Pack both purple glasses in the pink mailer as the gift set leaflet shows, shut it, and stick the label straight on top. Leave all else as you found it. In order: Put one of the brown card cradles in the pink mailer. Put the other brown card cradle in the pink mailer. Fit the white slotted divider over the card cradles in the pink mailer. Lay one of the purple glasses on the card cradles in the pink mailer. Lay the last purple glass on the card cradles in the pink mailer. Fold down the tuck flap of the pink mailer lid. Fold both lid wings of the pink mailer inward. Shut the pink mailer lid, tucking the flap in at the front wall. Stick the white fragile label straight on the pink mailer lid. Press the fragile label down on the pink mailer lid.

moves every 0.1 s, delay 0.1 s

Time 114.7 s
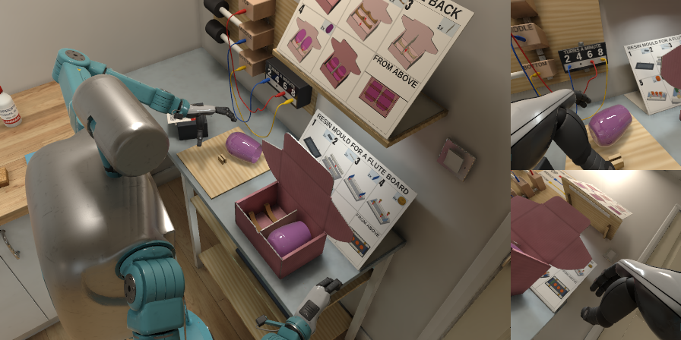C548 R549771387553564555545423546032t515523624i521570625m504570625e462751299 L470772535546583469425518437096t515529613i521378614m504377614e365705532

L492494492511514504500
L495495493512514504500
L498496494512515504500
L500498495511515505500e506493503
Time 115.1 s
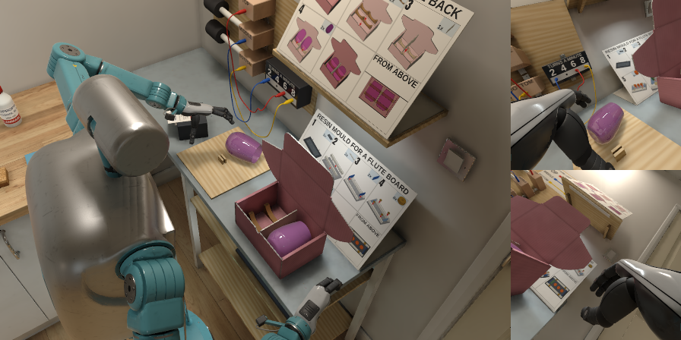C548 R549771387553564555545423546032t515523624i521570625m504570625e462751299 L466769532534591476411523460096t515529613i521378614m504377614e363700531

L503499496510514505500e505500503
L505500496510515505500
L506502497510515505500
L508501498510515505500
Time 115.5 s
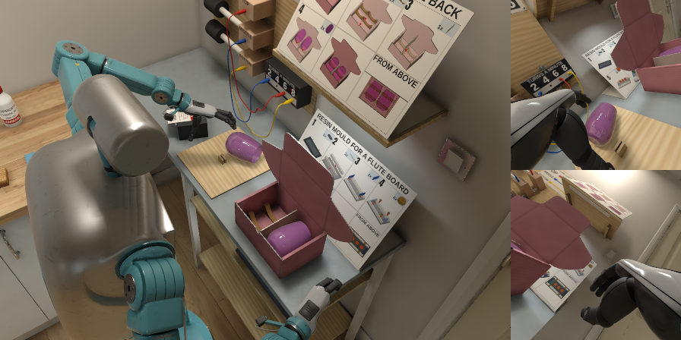C548 R549771387553564555545423546032t515523624i521570625m504570625e462751299 L467769531523596484404520483096t515529613i521378614m504377614e366699533

L510502499509516504500
L513503501508516504500
L515504503508516505500
L518504504508517505500
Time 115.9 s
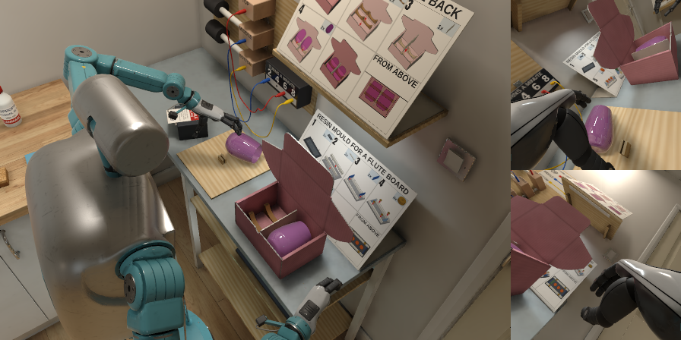C548 R549771387553564555545423546032t515523624i521570625m504570625e462751299 L470770531515598491401516505096t515529613i521378614m504377614e371704535

L521505505507517504500
L524505506505517504500
L528506509504517505500
L531506510503516505500
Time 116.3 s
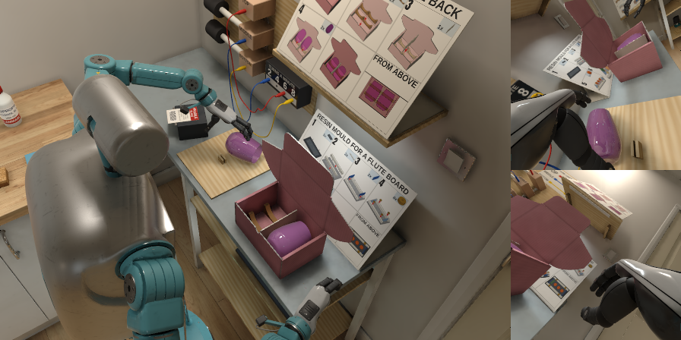C548 R549771387553564555545423546032t515523624i521570625m504570625e462751299 L480772533506600498406506534096t515529613i521378614m504377614e383713538

L529505509502514504500
L523503508501511503500
L513502505501506502500
hold
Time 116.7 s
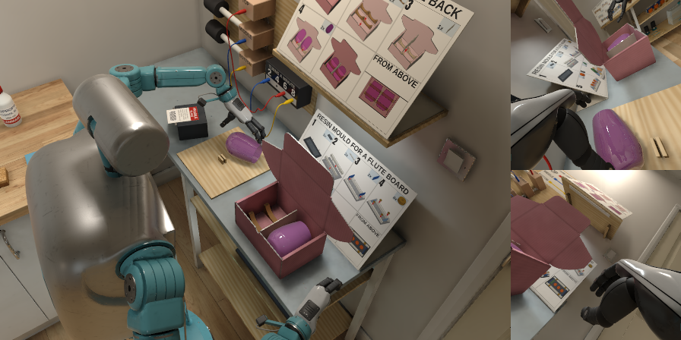C548 R549771387553564555545423546032t515523624i521570625m504570625e462751299 L491774537500600499414500551096t515529613i521378614m504377614e401722539

hold
L500500500
hold
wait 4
L500510501500502500500
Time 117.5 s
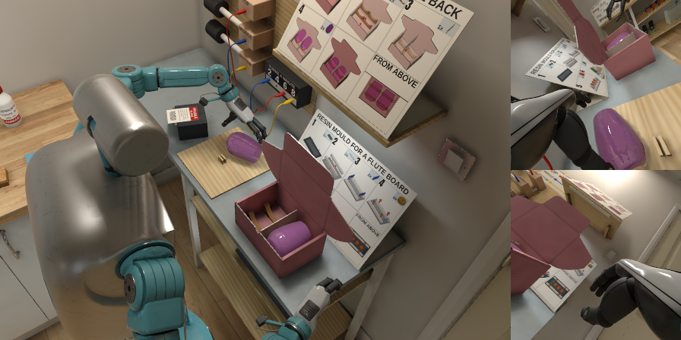C548 R549771387553564555545423546032t515523624i521570625m504570625e462751299 L491775537500600500414500552096t515529613i521378614m504377614e403722538

L501520502499503500500
L501523502499503500500
L501520502500502500500
L500517500
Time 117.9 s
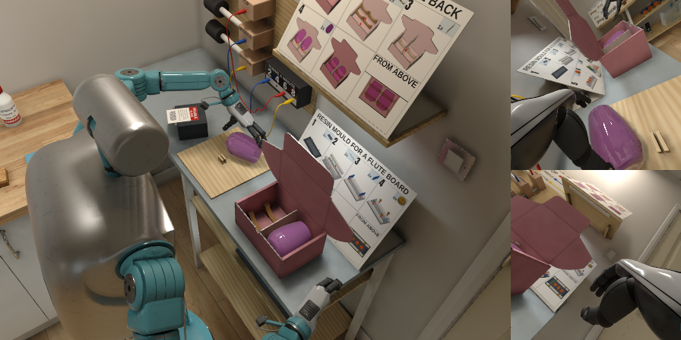C548 R549771387553564555545423546032t515523624i521570625m504570625e462751299 L492781538500600499416500554096t515529613i521378614m504377614e405725538

L500514500
L500509500
hold
hold
